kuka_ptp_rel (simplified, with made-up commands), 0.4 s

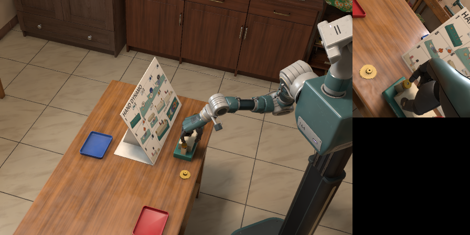R joints -24 24 20 125 21 -71 15, 369 -348 115, 0 -1 -100, 96 -27 0, 23, tips 15 20 125, 16 73 125, 6 44 75, -10 40 66, -22 39 60. Torso joints 805. Base. Camera 984 747 1481, -31 -64 -70, -92 39 6

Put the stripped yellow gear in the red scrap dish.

PTP_REL {A1 6.83, A2 1.19, A3 -12.50, A4 -7.48, A5 0.83, A6 5.62, A7 -7.21}
GRIP(14.6)
SET_thumb({thumb_x -0.1, thumb_y 2.2, thumb_z 0.0})
SET_index({index_x -0.9, index_y -0.7, index_z 0.1})
